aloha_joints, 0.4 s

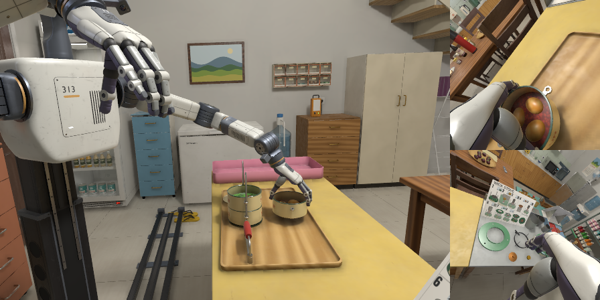R joints 93 53 -61 112 -108 98 -128, 537 -232 476, 0 0 -100, 100 0 0, 96, tips 15 -12 123, 21 106 124, 4 106 125, -13 107 122, -28 104 102. L joints 51 58 -68 79 55 -48 34, 610 415 80, -11 -1 -99, -99 -11 11, 96, tips 16 15 121, 21 -117 116, 3 -117 120, -13 -113 118, -28 -109 98. Torso joints 792. Base. Camera 844 -547 503, -44 87 -23, 90 44 -4
[0.897, 1.011, -1.192, 1.372, 0.968, -0.830, 0.595, 1.00, 0.016, 0.015, 0.121, 0.021, -0.117, 0.116, 0.003, -0.117, 0.120, -0.013, -0.113, 0.118, -0.028, -0.109, 0.098, 1.624, 0.928, -1.059, 1.949, -1.883, 1.711, -2.232, 1.00, 0.015, -0.012, 0.123, 0.021, 0.106, 0.124, 0.004, 0.106, 0.125, -0.013, 0.107, 0.122, -0.028, 0.104, 0.102, 0.792, 0.000, 0.000, 0.000]

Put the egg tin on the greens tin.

[1.000, 1.132, -1.117, 1.604, 1.021, -1.055, 0.645, 1.00, 0.014, -0.031, 0.122, 0.020, -0.095, 0.123, 0.004, -0.097, 0.124, -0.011, -0.103, 0.121, -0.028, -0.109, 0.098, 1.624, 0.930, -1.058, 1.952, -1.882, 1.711, -2.232, 1.00, 0.015, -0.012, 0.123, 0.021, 0.106, 0.124, 0.004, 0.106, 0.125, -0.013, 0.107, 0.122, -0.028, 0.104, 0.102, 0.793, 0.000, 0.000, 0.000]
